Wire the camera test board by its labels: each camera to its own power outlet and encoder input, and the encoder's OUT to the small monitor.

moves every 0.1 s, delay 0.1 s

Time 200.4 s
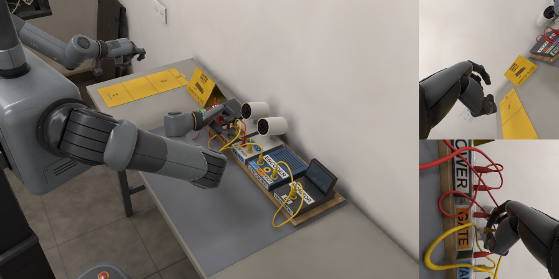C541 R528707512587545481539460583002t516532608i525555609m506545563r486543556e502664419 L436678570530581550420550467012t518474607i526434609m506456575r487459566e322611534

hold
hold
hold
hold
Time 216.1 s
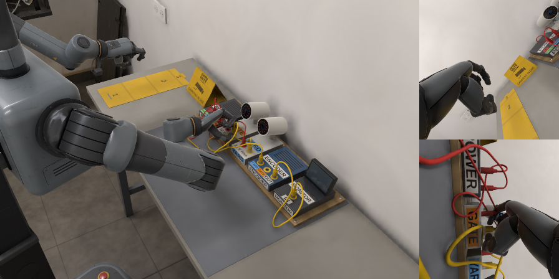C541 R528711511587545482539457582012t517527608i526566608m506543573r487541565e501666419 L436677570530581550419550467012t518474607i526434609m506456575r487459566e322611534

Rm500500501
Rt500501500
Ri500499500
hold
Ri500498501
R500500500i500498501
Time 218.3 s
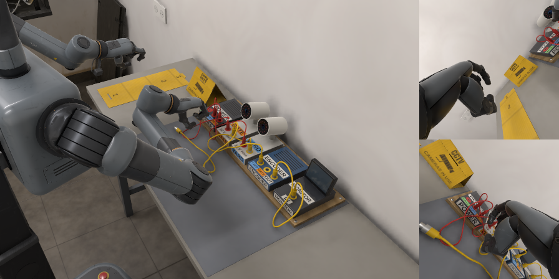C541 R495706517535594500576471558012t518527608i526566609m506544575r487540567e493676418 L436678570530581550420549467012t518474607i526434609m506456575r487459566e322611533

R482506505518507532500e485517481
R482507505518506530500
R481510506515505525500
R480514507511504519500
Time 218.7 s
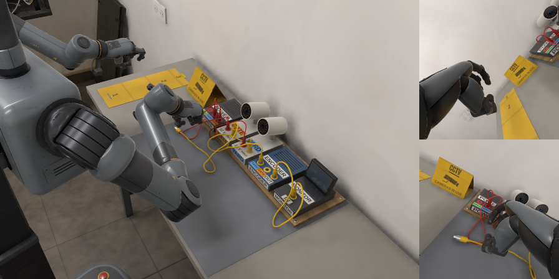C541 R487709520496598521588494547012t518527608i526566609m506544575r487540567e486683410 L436678570530581550420550467012t518474607i526434609m506456575r487459566e322611534

R481515507507503512500 L500500500
R483515506504502506500
R488512504
R492508502
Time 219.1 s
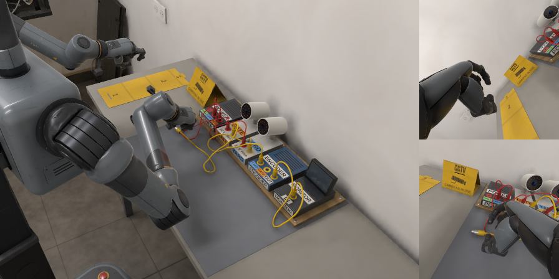C541 R479715523478592533590507543012t518527608i526566609m506544575r487540567e479688408 L436678570530581550420550467012t518474607i526434609m506456575r487459566e322611534

R496505500
R499502500
R500501500
hold
R500500500500500501500
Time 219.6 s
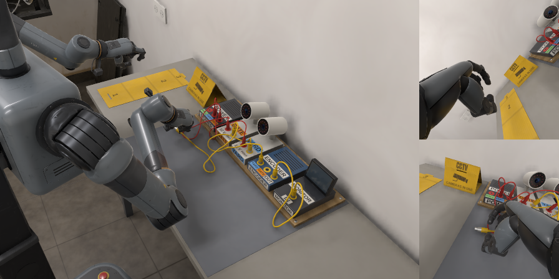C541 R476717523478592533590507542012t518527608i526566609m506544575r487540567e478689408 L436678570530581550420550467012t518474607i526434609m506456575r487459566e322611534

hold
hold
hold
R501504501500498500500
R502508503500497500500
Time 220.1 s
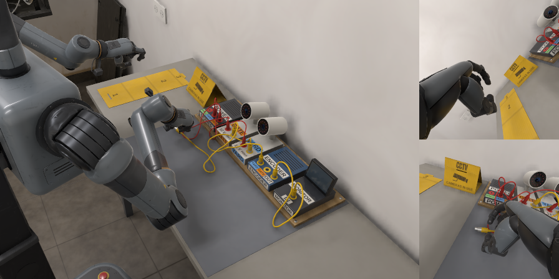C541 R476717523477591533590508543012t518527608i526566609m506544575r487540567e478689408 L436678570530581550420550467012t518474607i526434609m506456575r487459566e322611534

R504513505500495500500e506496500
R505516507500494500500e507496501
R505517505500495500500e504498500
R503515503
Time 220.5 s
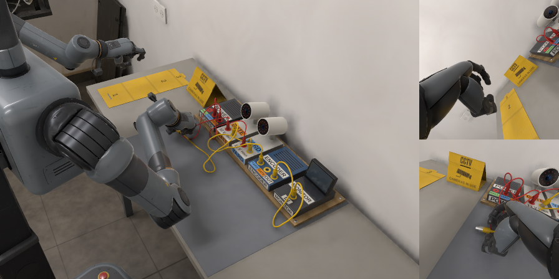C541 R478722525475592531587508548012t518527608i526566609m506544575r487540567e480687408 L436678570530581550420550467012t518474607i526434609m506456575r487459566e322611534

R501511501
R499507500
R499504500
hold
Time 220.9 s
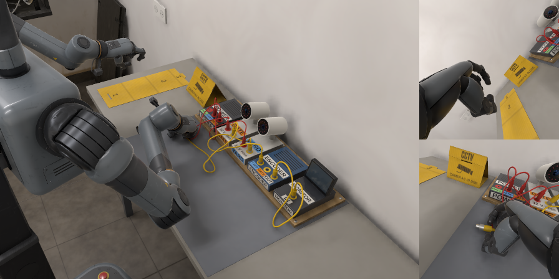C541 R478727526474591531586507550012t518527608i526567609m506544575r487540567e480688408 L436677570530581550420550467012t518474607i526434609m506456575r487459566e322611534

R500502500500500500500i500499500
Rt500502500i500497500
Rt500505500i500495500
Ri500495500
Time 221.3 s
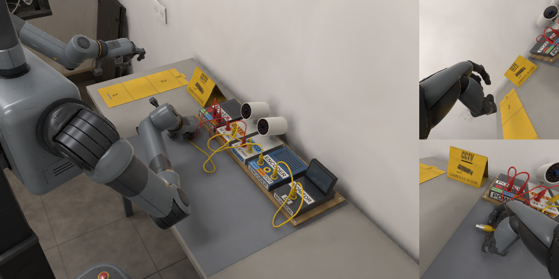C541 R478727526474591531586507551011t518527607i526565609m506544575r487540567e479688408 L436678570530581550420550467012t518474607i526434609m506456575r487459566e322611534

Ri499495500
Ri499495500
R501502500i499495500
Rt499502500i500500499
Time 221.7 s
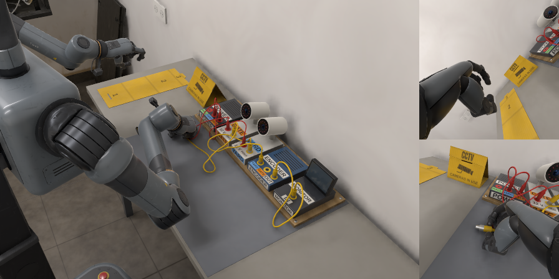C541 R478727526474591531586507551004t518531607i525559609m506544575r487540567e479688408 L436677570530581550420550467012t518474607i526434609m506456575r487459566e322611534

Rt499500500
Rt500504498i500494497m500500499r500500499
Rt501509496i499488494m500500497r500500497
Rt502514494i499484492
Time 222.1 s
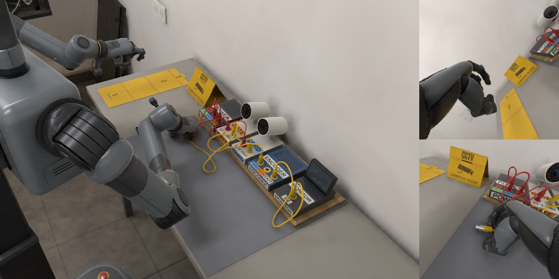C541 R478727526474591531586507551003t518531607i525557608m506544575r487540566e479688408 L436678570530581550420550467012t518474607i526434609m506456575r487459566e322611534

Rm500500497r500500497
Rm500500497r500500497
Rt502514494m500500497r500500497
Rt502515494i499487492m500500497r500500497
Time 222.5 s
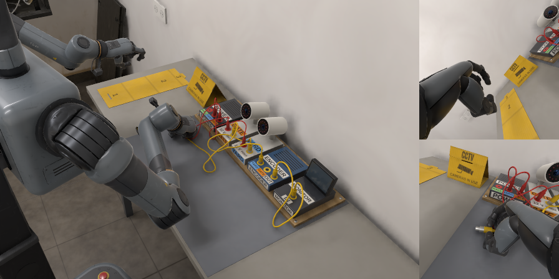C541 R478727526474591531586507551001t517532607i525555608m506544571r487540562e479688408 L436678570530581550420550467012t518474607i526434609m506456575r487459566e322611534

Ri499486492m500500497r500500497
R501500499
R501497499m500500497r500501498
R501491499
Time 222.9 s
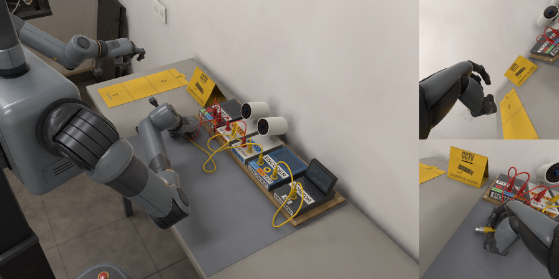C541 R478727526474591531586507550001t516532607i525555608m506544567r487540559e479688408 L436678570530581550420550467012t518474607i526434609m506456575r487459566e322611534

R501483500t503511496i499489494m500500497r500501498
R502476498499499498500t503507498i499493497m500500497r500501498
R506473495498499496500m500501498e511493501
R513474489496499493500r500501499
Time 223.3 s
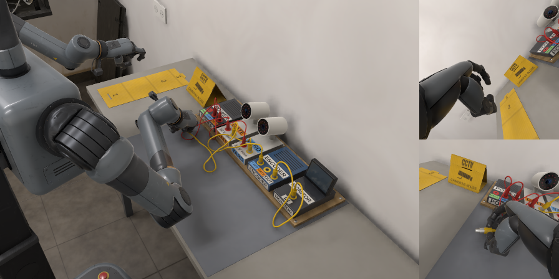C541 R479721526475592530586507551001t515532607i525555609m506544564r487541557e481687408 L436678570530581550420550467012t518474607i526434609m506456575r487459566e322611534

R521477481493498489500r500501500
R529482473490497485500
R535487468488497481500t503510496i499491495
R538490465487496479500t503511495i499490494e523482482
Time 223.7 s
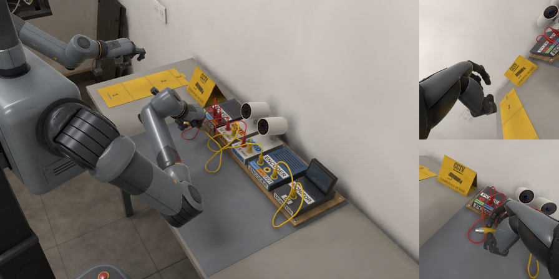C541 R490711516492598519584496553002t515532608i525555609m506545563r486543557e487683406 L436678570530581550420550467012t518474607i526434609m506456575r487459566e322611534

R539491464486496479500t503513494i499489493e523480480
R539491463486496479500t503511495i499490494e521480478
R539491463486496478500t503508497i499493496e518480477
R539491464487496478500e516479476
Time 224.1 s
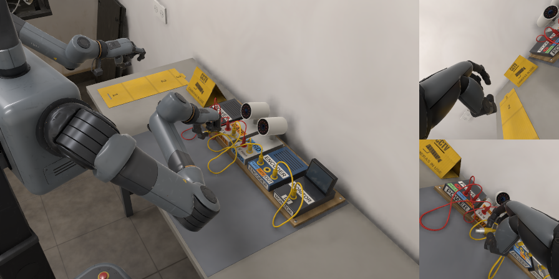C541 R506707502519598503578483560001t515532607i525554609m506545563r486543557e497675398 L436678570530581550420550467012t518474607i526434609m506456575r487459566e322611534

R539492464487496478500e514478475
R539492463486496478500e512477474
R539492463486496479500e510477474
R539492465487497480500e508477475
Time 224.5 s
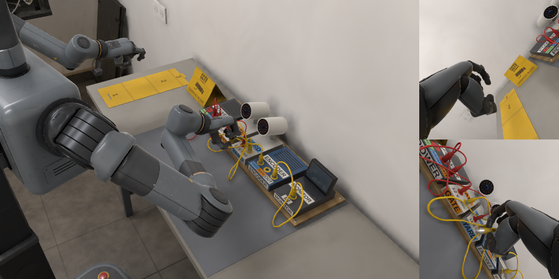C541 R524703487551585488566470569001t515532608i525554609m506545563r486543557e503665387 L436678570530581550420550467012t518474607i526434609m506456575r487459566e322611534

R539494466488497480500e506477477
R538496472490497483500e504480480
R535499478492498488500e503483485
R531501486495499493500
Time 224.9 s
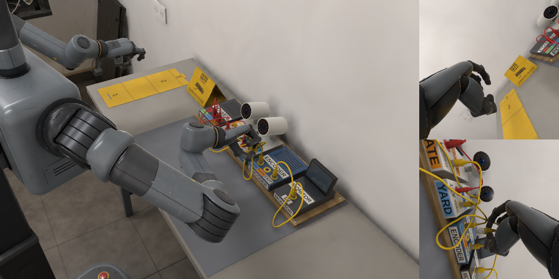C541 R542699473573564478553466577001t515532608i525554609m506545563r486543557e506656377 L436678570530581550420550467012t518474607i526434609m506456575r487459566e322611534

R525502492498499496500
R517502496
R510502498
hold
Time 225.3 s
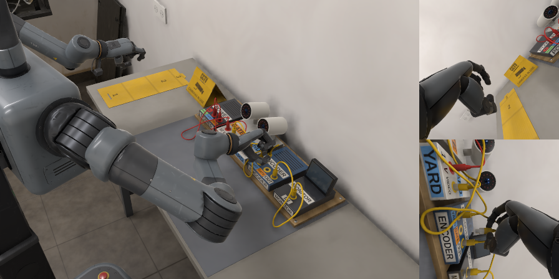C541 R553700468578558476550465579001t515532608i525554609m506545563r486543557e507652374 L436678570530581550420550467012t518474607i526434609m506456575r487459566e322611534

R502500500
hold
hold
hold
R499506501501500500500
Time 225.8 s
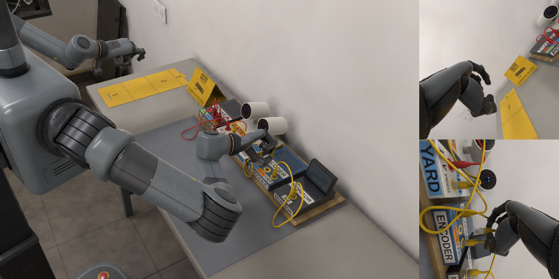C541 R554700468578558476550465579001t515532608i525554609m506545563r486543557e507652374 L436678570530581550420550467012t518474607i526434609m506456575r487459566e322611534

R498512502503500499500
R498517502504500499500
R499518501505500499500
R501514501
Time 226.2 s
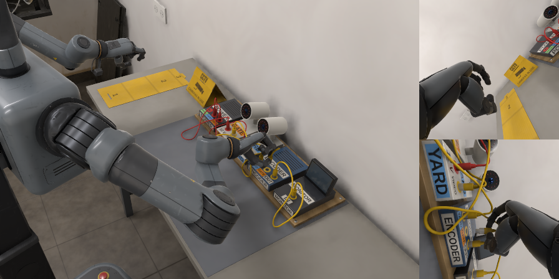C541 R554703469579558478550462578001t515532608i525554609m506545563r486543557e506655375 L436678570530581550420550467012t518474607i526434609m506456575r487459566e322611534

R502509500
R503506499t503510496i499491495
R504505499t504512495i499489494
R504504499t504513494i499488493
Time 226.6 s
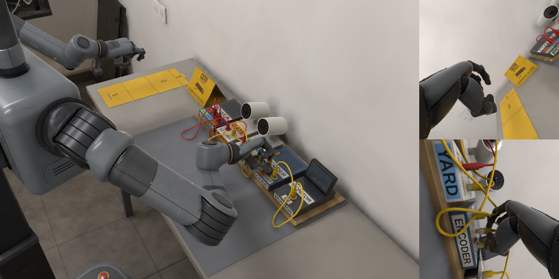C541 R554708470579558480549459577001t515532608i525554609m506545563r486543557e505657376 L436678570530581550420550467012t518474607i526434609m506456575r487459566e322611534

R503503498t504515494i499487492
R500503499499500498500t505516493i499485491
R498503499497501495500t505517492i499485490
R496503500496501494500 L501500500
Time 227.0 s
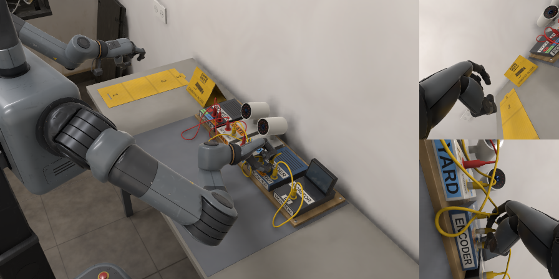C541 R555708470579558480549459577000t514533608i525554609m506545563r486543557e505658376 L436678570530581550420550467012t518474607i526434609m506456575r487459566e322611534

R495504501496501493500i499484490 L501500500
R495504501496501493500e500506509
R495504500496501494500e501504508
hold
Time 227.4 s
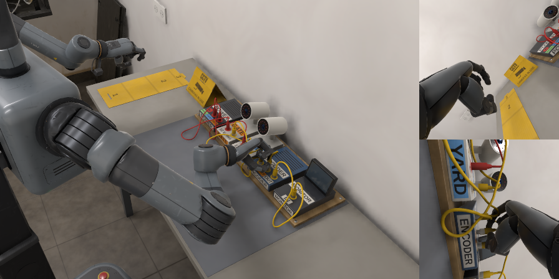C541 R554709470584548476547457577000t513534608i525554609m506545563r486543557e505660379 L436678570530581550420550467012t518474607i526434609m506456575r487459566e322611534

R498504499
hold
R499504498499500500500
L500500500
